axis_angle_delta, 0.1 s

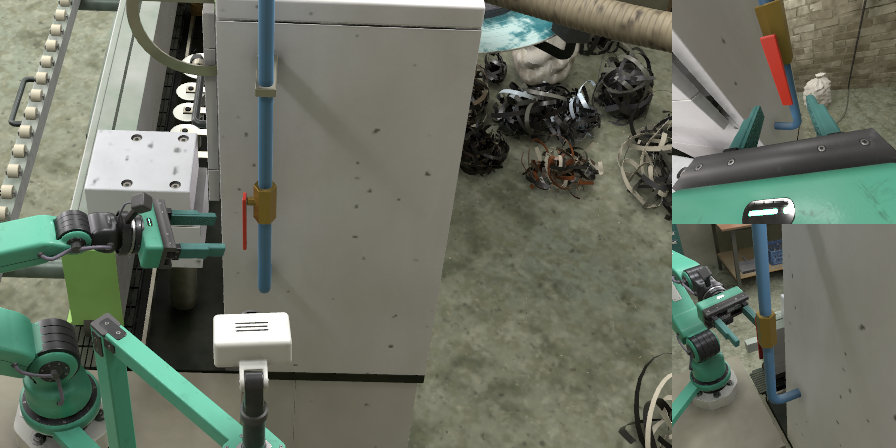R 243 -134 1272, 85 -47 -24, -49 -87 -2, 60. Camera -575 -1127 2526, 54 48 -69, 70 -71 5

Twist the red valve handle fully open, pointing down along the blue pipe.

position: -2.0 1.0 0.6; rotation: 0.57 0.79 -0.20 0.1
